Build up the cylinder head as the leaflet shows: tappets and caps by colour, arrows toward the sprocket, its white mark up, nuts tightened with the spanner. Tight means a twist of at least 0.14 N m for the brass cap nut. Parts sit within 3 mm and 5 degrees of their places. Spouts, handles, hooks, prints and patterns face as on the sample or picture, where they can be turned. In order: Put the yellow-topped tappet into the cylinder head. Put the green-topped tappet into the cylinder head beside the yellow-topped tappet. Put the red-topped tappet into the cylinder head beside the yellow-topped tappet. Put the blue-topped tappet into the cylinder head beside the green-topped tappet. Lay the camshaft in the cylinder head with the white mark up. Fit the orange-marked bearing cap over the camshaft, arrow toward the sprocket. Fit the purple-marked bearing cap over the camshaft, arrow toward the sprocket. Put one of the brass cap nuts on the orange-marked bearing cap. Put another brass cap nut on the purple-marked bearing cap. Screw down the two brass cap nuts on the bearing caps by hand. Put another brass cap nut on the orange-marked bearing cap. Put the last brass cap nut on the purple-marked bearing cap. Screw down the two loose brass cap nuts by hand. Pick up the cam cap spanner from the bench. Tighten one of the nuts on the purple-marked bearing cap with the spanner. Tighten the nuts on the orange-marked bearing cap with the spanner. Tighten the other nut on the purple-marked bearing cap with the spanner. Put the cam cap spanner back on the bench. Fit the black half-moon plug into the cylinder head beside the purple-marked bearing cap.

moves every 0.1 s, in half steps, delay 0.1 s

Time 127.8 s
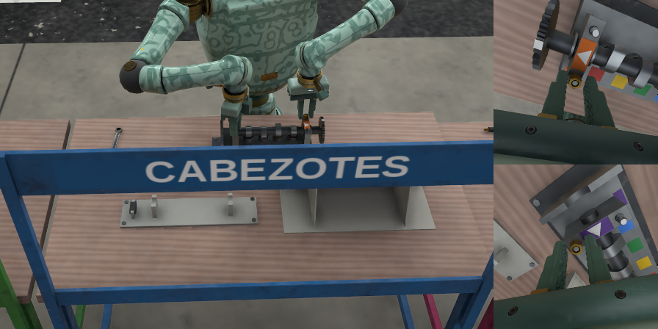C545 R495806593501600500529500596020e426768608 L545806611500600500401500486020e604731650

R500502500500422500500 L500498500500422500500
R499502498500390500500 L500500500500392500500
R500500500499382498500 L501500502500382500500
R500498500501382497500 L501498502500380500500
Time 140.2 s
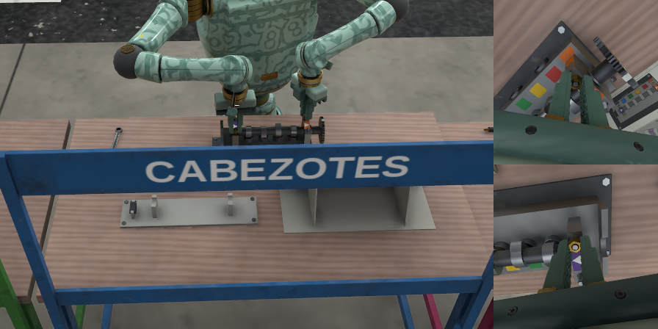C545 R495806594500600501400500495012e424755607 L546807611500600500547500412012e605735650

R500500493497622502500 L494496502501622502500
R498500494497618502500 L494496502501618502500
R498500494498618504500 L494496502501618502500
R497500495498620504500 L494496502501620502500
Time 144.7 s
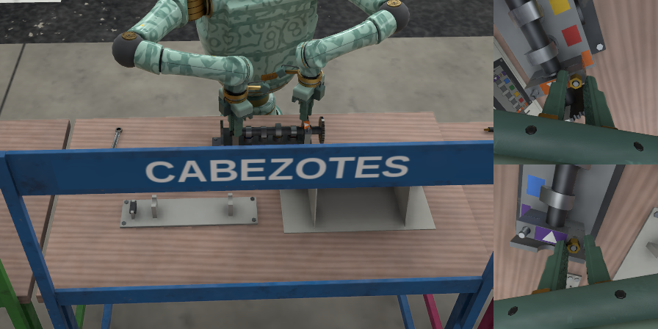C545 R495806593500600500554500416020e425744606 L545806610500600500554501584020e607745650

R498500501502380499500 L498500501502380499500
R500498500500380500500 L498500501502380499500
R500498500500400500500 L501500502499400498500
R501498502500444500500 L501500502499444498500
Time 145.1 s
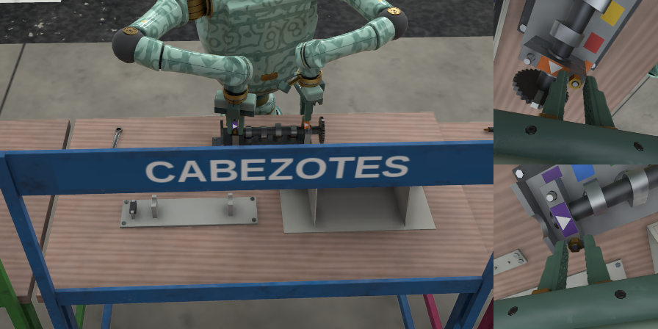C545 R495806593500600500600500498020e425740606 L545806610500600500459500591020e607751649

R499498503500482500489 L501498502500482500489
R498500501
hold
hold
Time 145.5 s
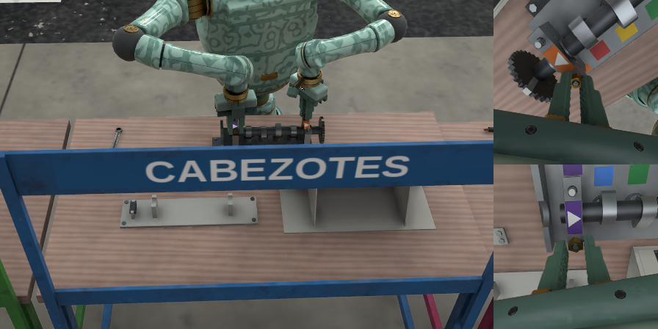C545 R495806593500600500597500523020e425739606 L545806610500600500437501578012e607753649

hold
hold
hold
hold
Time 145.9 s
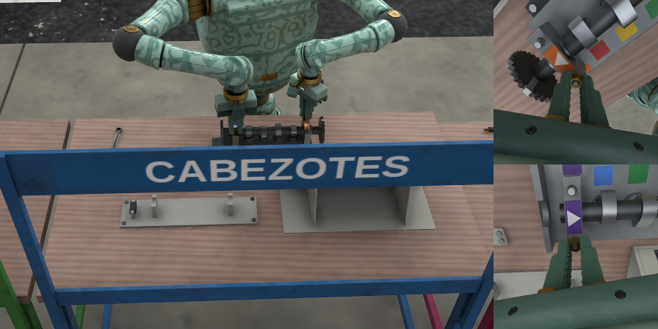C545 R495806593500600500597500523012e425739606 L545806610500600500438501578012e607752649

R499498503500518500500 L498500501500518500500
R499498503500564500500 L498500501500562500500
R499498503500602500500 L498500501500602500500
R501498502501618502500 L498500501501618502500
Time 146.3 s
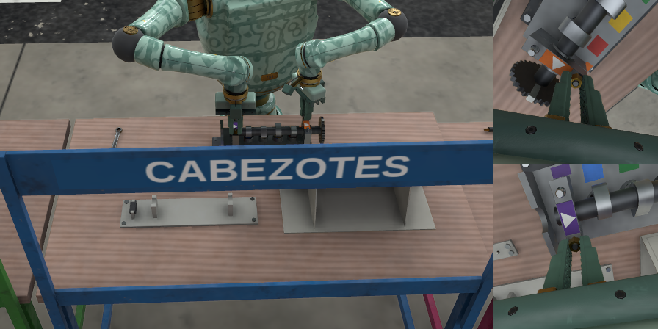C545 R495806593500600500600500493012e425740606 L545806610500600500463501593012e607751649

R501498502501618502500 L498498501501620502500
R504498502499622503500 L498498501500622500500
R504498502498620501500 L497498502500620500500
R506500501498620501500 L497498502501620502500
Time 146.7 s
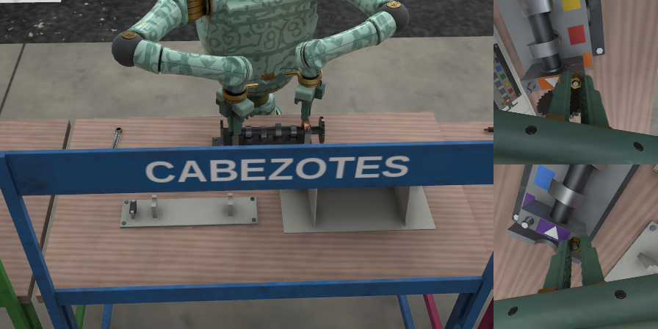C545 R494806593500600500560501420012e424744606 L545806610500600500547500588012e607745649

R504500499498620501500 L497498502499620503500
R506500498498622501500 L496498501499620503500
R506500498498620501500 L496498501501620502500
R505500497498620501500 L496498501501620502500
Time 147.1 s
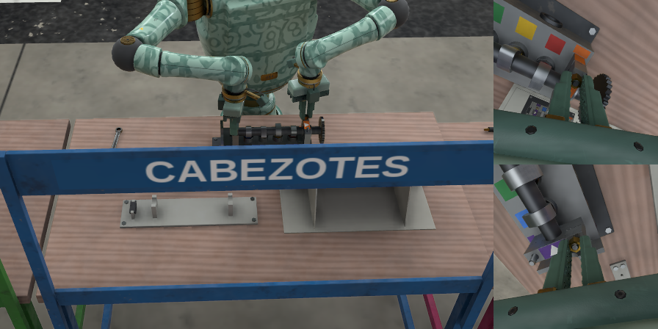C545 R494806594500600501487501401012e424748606 L545807610500600500595500531012e607741650

R507500496498620501500 L496498501501620502500
R506500494498618501500 L496498501501620502500
R506500494497618502500 L496498501501620502500
R504500492497620502500 L496498501501620502500
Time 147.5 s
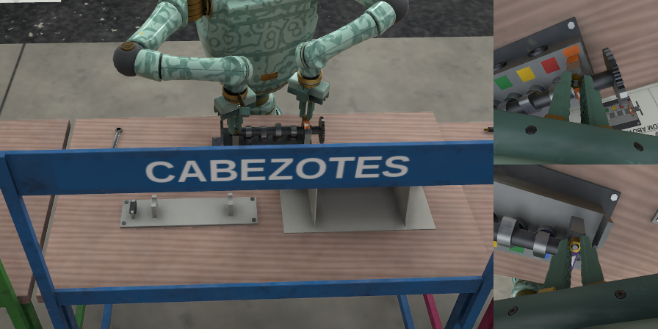C545 R495806594500600501411500455012e424752606 L546807610500600500578500438012e606736650

R503500493497620502500 L496498501501618502500
R502500492497620502500 L496498501501618502500
R500500493497622502500 L496498501501622502500
R500500493497622502500 L496498501501622502500
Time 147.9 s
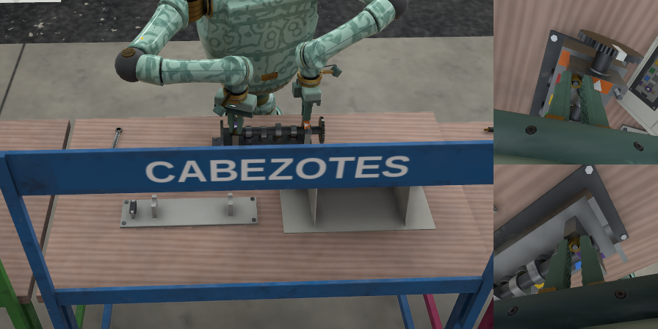C545 R495806594500600501408500539012e424757606 L546807610501600500504500400012e604733650

R498500494498622504500 L496498501501622502500
R498500494498622504500 L497498502501622502500
R497500495499622506500 L497498502501620502500
R497500495499620506500 L496498501501620502500
